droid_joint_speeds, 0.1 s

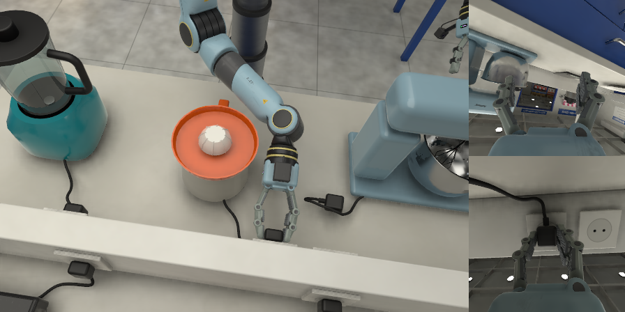R joints 15 6 78 -58 -47 71, 606 -437 82, 67 -67 -31, 71 71 2, 35. L joints 12 20 90 55 -56 -27, 591 257 99, 68 -48 -55, 43 87 -23, 104. Torso joints 555. Camera 705 -648 739, -38 34 -86, 61 79 5

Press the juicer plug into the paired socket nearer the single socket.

[0.15, 0.07, -0.24, 0.02, 0.08, 0.07, 0.81, 0.03, -0.03, -0.03, -0.04, -0.01, 0.00, 0.00, 0.000]
